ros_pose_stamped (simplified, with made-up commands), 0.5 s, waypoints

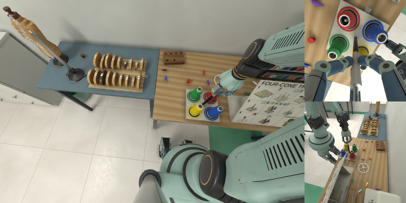R 324 -85 215, 0 0 -100, -100 10 0, 10, tips 0 -12 146, 12 7 147, -12 7 147. Base. Camera 29 216 740, 36 4 -93, 11 -99 0
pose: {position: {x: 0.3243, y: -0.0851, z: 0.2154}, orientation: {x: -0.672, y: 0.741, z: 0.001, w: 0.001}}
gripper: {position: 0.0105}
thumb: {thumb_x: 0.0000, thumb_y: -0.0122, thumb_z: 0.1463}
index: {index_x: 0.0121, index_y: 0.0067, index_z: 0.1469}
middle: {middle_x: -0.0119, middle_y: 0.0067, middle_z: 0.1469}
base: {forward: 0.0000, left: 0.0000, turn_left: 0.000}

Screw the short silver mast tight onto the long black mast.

pose: {position: {x: 0.3241, y: -0.0855, z: 0.2151}, orientation: {x: -0.672, y: 0.741, z: 0.001, w: 0.001}}
gripper: {position: 0.0186}
thumb: {thumb_x: 0.0000, thumb_y: -0.0162, thumb_z: 0.1463}
index: {index_x: 0.0151, index_y: 0.0087, index_z: 0.1469}
middle: {middle_x: -0.0149, middle_y: 0.0087, middle_z: 0.1469}
base: {forward: 0.0001, left: 0.0000, turn_left: 0.000}
